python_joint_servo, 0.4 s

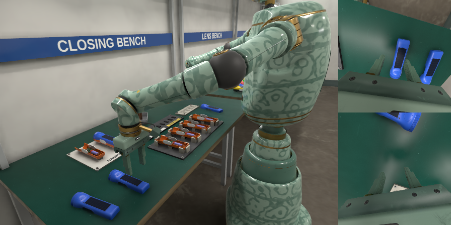R joints 64 64 -74 95 101 -91 -49, 461 -393 69, 0 0 -100, -96 -27 0, 53. L joints 76 59 -87 63 112 -84 8, 513 502 65, 0 -1 -100, 35 94 -1, 53. Torso joints 318. Base. Camera 248 1013 452, 25 -90 -35, -97 -25 -5
right.servo_j([1.114, 1.120, -1.296, 1.652, 1.767, -1.582, -0.847])
right.gripper.move(0.053)
left.servo_j([1.326, 1.033, -1.524, 1.105, 1.952, -1.466, 0.143])
left.gripper.move(0.053)
torso.move(0.318)
base.move(0.000, 0.000, 0.000)

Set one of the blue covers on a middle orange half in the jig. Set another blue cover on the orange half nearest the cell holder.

right.servo_j([1.096, 1.094, -1.192, 1.264, 1.836, -1.579, -1.798])
left.servo_j([1.284, 0.982, -1.503, 0.951, 1.962, -1.430, 0.051])
